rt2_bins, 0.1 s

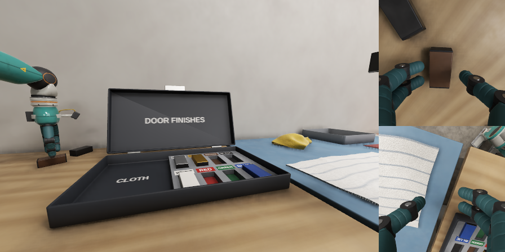R 430 -296 151, 0 0 -100, -64 77 0, 46, tips 0 -32 146, 12 31 147, -12 31 147. L 542 534 49, 0 0 -100, -59 -81 0, 49, tips 0 33 145, 12 -32 147, -12 -33 146. Base. Camera 192 13 190, 98 14 -14, 14 -99 0

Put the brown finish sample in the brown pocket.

0 128 128 128 128 128 128 163 128 128 128 128 128 128 128 128 128 127 128 122 128 128 128 172 128 125 128 128 131 128 128 131 128 128 128 128
